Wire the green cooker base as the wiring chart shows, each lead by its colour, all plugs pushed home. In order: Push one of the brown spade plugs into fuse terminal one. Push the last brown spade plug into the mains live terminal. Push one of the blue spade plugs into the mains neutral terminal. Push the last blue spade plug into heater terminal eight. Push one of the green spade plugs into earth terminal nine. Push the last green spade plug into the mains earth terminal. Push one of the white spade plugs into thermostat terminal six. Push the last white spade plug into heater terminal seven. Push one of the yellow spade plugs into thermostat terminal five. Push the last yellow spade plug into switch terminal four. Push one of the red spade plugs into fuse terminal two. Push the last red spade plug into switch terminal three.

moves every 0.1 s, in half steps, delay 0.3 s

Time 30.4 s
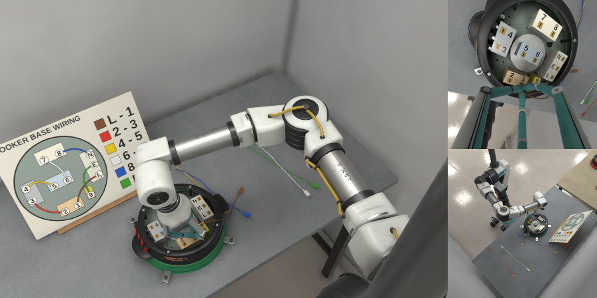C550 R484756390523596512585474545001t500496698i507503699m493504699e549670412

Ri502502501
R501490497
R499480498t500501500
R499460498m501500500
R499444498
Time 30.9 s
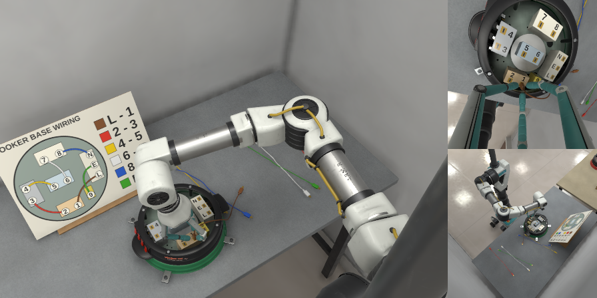C550 R484756389523596512585474545020t500483700i514509700m486508699e549670412

R503434501502502499500
R510436510503506501500t500503500i497498500m502498500
R525452532506514503500t500505500i495497500m504497500
R540470555510524506500
R555488577513532507500t500505498i494496497m506497498
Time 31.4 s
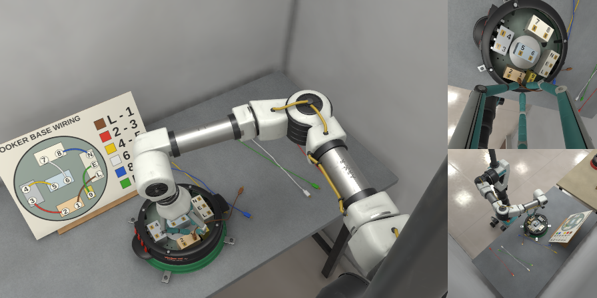C550 R484747390523596512585474545019t500484700i514508700m486508699e549666412

R563500588516536507500t500513495i484490493m516491493
R568502597516540507500t500500501i501500500m500500501
R573502601517542509500t500496502
R572506600517542509500
R567514591517538509500
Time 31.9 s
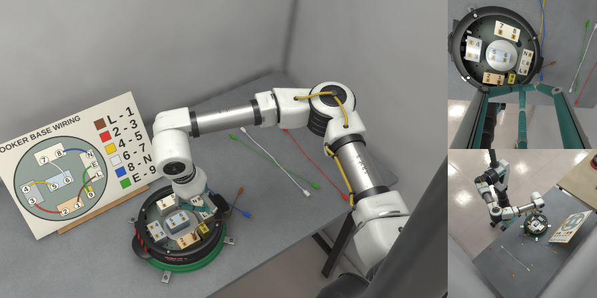C550 R494743404522596515593475526000t500494697i504502697m495503697e561663415

R558538580514534508500
R548564569513530507500e550526504
R539588558512524505500
R535598549509520504500
R531604542509518504500
